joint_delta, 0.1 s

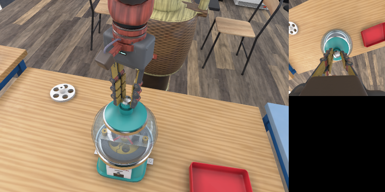R joints -3 28 22 71 0 58 -166, 716 36 1041, 1 1 -100, 19 98 1, 28. Torso joints 260. Base. Camera 1051 134 1422, -68 -11 -73, -26 96 9

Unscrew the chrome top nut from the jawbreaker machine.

R499500500500495501500510 B500500500
